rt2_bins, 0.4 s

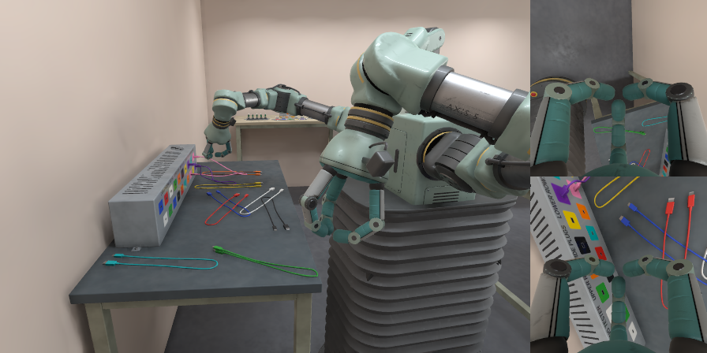R 569 -415 197, 22 -49 -84, -34 77 -54, 13, tips 0 -14 132, 12 7 132, -13 7 133. L 420 411 268, 35 12 -93, 87 32 38, 12, tips 0 14 132, 12 -7 132, -12 -7 133. Base. Camera 572 805 487, -16 -94 -30, -99 17 -2

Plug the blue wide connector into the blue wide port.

0 128 128 128 128 128 128 232 128 128 128 128 128 128 128 128 128 128 128 128 128 128 128 232 128 128 128 128 128 128 128 128 128 139 159 104
